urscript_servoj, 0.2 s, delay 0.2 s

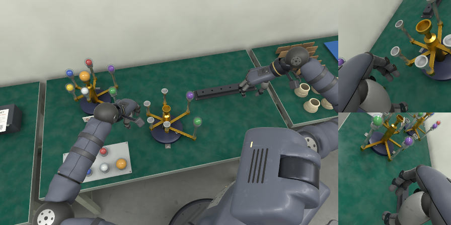R joints 121 115 -101 125 109 -80 -31, 316 -411 202, -1 0 -100, 71 70 0, 37, tips 15 21 124, 24 73 125, 6 73 125, -10 41 66, -22 39 59. L joints 90 32 -86 96 88 -57 4, 555 18 177, 0 -1 -100, -49 87 -1, 47, tips 15 -15 124, 24 -77 125, 6 -77 126, -10 -40 66, -22 -39 60. Torso joints 648. Base. Camera 98 242 1008, 39 -36 -85, -67 -74 1
servoj([2.1096, 2.0095, -1.7557, 2.1858, 1.9101, -1.4039, -0.5447]) # right
rq_move(155) # right
set_thumb([0.015, 0.021, 0.124]) # right
set_index([0.024, 0.073, 0.125]) # right
set_middle([0.006, 0.073, 0.125]) # right
set_ring([-0.010, 0.041, 0.066]) # right
set_little([-0.022, 0.039, 0.059]) # right
servoj([1.5684, 0.5651, -1.4985, 1.6707, 1.5387, -0.9915, 0.0625]) # left
rq_move(130) # left
set_thumb([0.015, -0.015, 0.124]) # left
set_index([0.024, -0.077, 0.125]) # left
set_middle([0.006, -0.077, 0.126]) # left
set_ring([-0.010, -0.040, 0.066]) # left
set_little([-0.022, -0.039, 0.060]) # left
set_torso([0.648])
set_base([0.000, 0.000, 0.0000])

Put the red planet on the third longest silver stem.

servoj([2.1101, 2.0084, -1.7550, 2.1847, 1.9103, -1.4047, -0.5447]) # right
rq_move(156) # right
set_little([-0.021, 0.039, 0.059]) # right
servoj([1.4462, 0.7487, -1.4606, 1.6069, 1.6283, -0.9656, -0.2457]) # left
set_middle([0.006, -0.078, 0.125]) # left
set_base([0.000, 0.000, -0.0002])
